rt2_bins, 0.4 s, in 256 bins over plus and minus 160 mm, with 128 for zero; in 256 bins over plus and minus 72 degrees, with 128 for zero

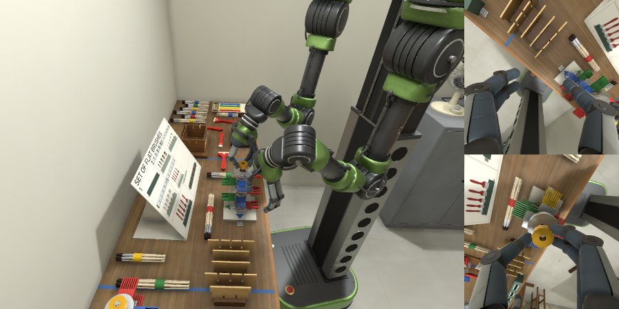R 427 28 241, 0 0 -100, -95 -31 0, 27, tips 0 -22 145, 12 22 146, -12 22 146. L 426 222 263, 9 -1 -100, 43 -90 4, 69, tips 0 43 145, 12 -42 147, -12 -42 147. Base. Camera 640 737 808, -19 -79 -59, -98 21 4

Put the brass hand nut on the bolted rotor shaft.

0 128 128 123 128 128 128 231 128 128 128 128 128 128 128 128 128 128 128 128 128 128 128 115 128 128 128 128 128 128 128 128 128 128 128 128
